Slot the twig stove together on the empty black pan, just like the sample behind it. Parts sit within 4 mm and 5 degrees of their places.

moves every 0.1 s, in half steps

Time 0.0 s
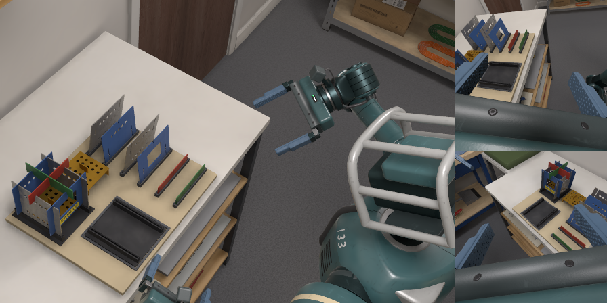C551 R550754472416548473462484591110e613784535 L513786401518538591585540466110e541825324

hold
B504501500
B514505501
B527509503
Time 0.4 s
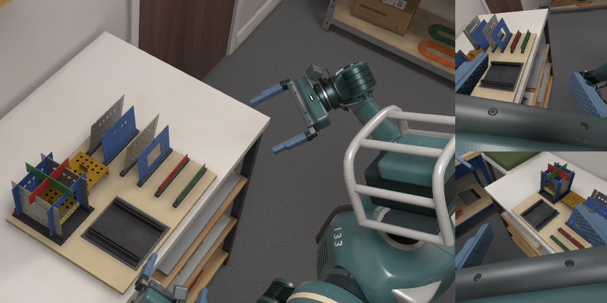C551 R547754473416547473462484591110e610784535 L510786402518538591585541466110e538825325

B539513504
B549516505
B554518506
B556519506
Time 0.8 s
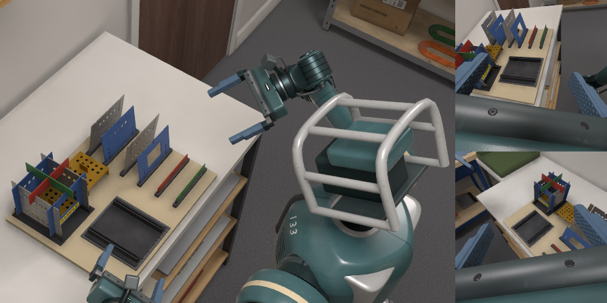C551 R523754478417548472460484590110e587784540 L487786406516538591586540468110e519825329

B554518505
B549516505
B539512504
B527509503
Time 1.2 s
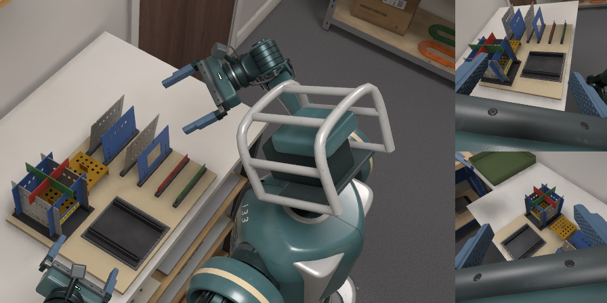C551 R500754482417548470459484590110e563784545 L466787409516538591586540469110e498825333

B514505501
hold
hold
hold
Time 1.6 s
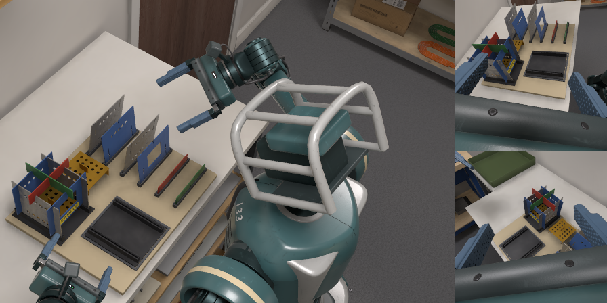C551 R499754482417548470459484590110e559784546 L464786409515538591586541469110e494824333

hold
hold
hold
hold
R491512504499504496460
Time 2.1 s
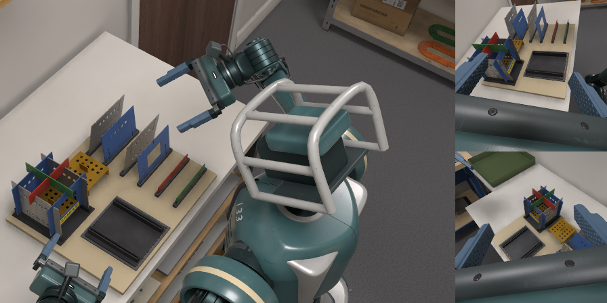C551 R499754482417548470459484590110e559784546 L464786409515538591586540469110e495825333

R478528507497512492460
R465548512495520486460
R454564517495524482460
R449572521495528479460
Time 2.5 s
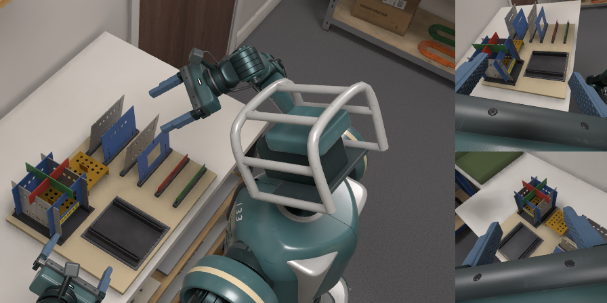C551 R492764484419555480470490595080e558787545 L464786409515538591586540469110e494825333

R449572521495530479460
R449572521494530480460
R448572519494528480460
R449572521495528479467
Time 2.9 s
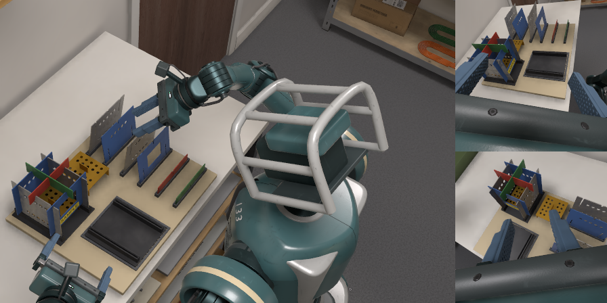C551 R480780489426567494491498600044e553791542 L464786409515538591586540469110e494824333

R450572519495530479500
R451570517494530480500
R449570518494528480500
R450570519495528479500
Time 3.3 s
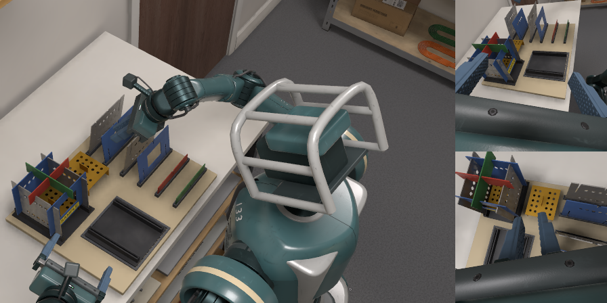C551 R468796493438578507513502599020e546794536 L464786409515538591586540469110e494824333

R452570518496528481500
R451570517495528482500
R451572517494530480500
R452568516494530480500
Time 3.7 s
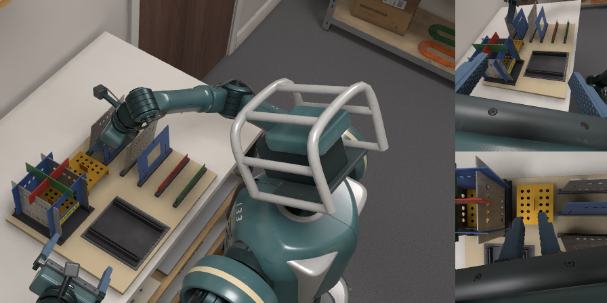C551 R457812497454587515535502593020e538796529 L464786409515538591586540469110e494824333

R455564516495526482500
R465550512497520485500
R477532506499514491500
R488514503498506497500
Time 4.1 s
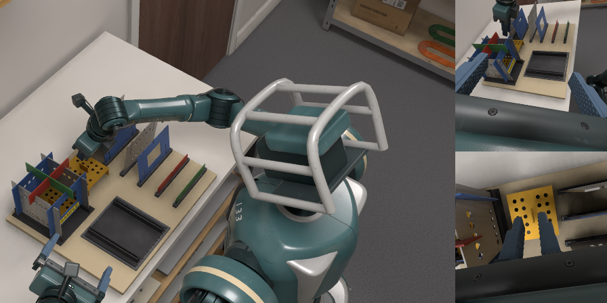C551 R450824500467592520550499586020e532797521 L464786409515538591586540469110e494824333

hold
R500498500500500500500
hold
R500500500
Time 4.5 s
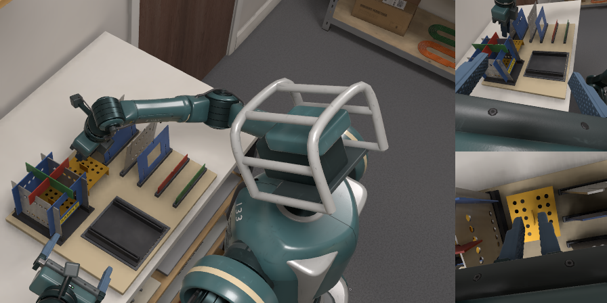C551 R449824500468593519551500586020e531797521 L464786409515538591586540469110e494824333

R500508500501502502500
R500518500
R500532500501500502500
R500544500
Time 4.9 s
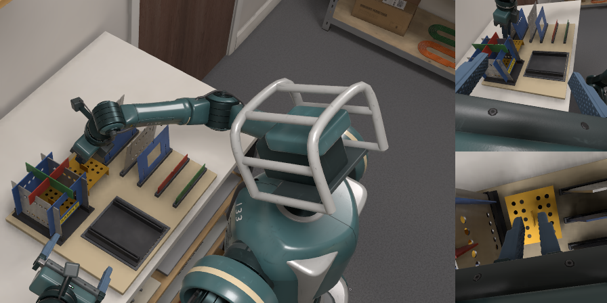C551 R449828500467592520552499586020e532799521 L464786409515538591586540469110e494825333

R500546500
R501542502e508526494
R502534499
R499520498
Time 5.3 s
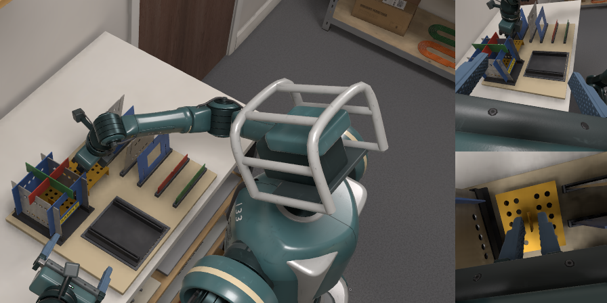C551 R449837500467592520552500586020e534804520 L464786409515538591586540469110e494825333

R500510500
hold
R500500500
R500498500500500500480
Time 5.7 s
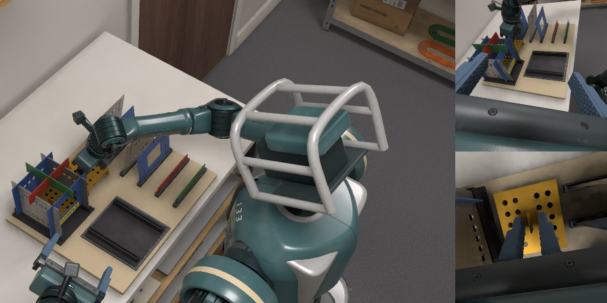C551 R449839500467592520551500586020e534804520 L464786409515538591586540469110e494825333

hold
R500500500
hold
hold
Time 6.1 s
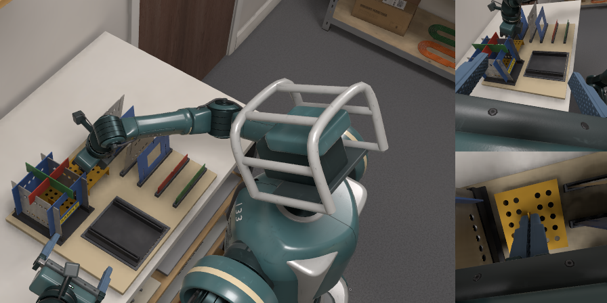C551 R449838500467592520551499586001e534804520 L464786409515538591586540469110e494825333

hold
R500484500
R500462500
R500428500
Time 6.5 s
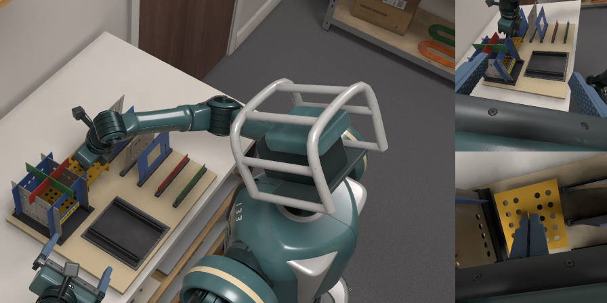C551 R449833500467592520552499586001e534802520 L464786409515538591586540469110e494825333

R500404500
R499392498e480438506
R501392497e480428506
R508396490e486426507
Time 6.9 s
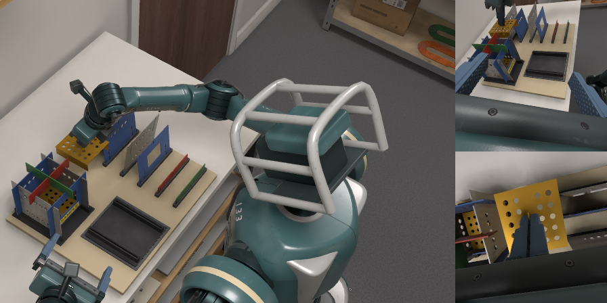C551 R450809499467592520551500586001e529789522 L464786409515538591586540469110e494825333

R517404476e492420510
R538432450e499422513
R557464427e505436514
R566494416e505450507
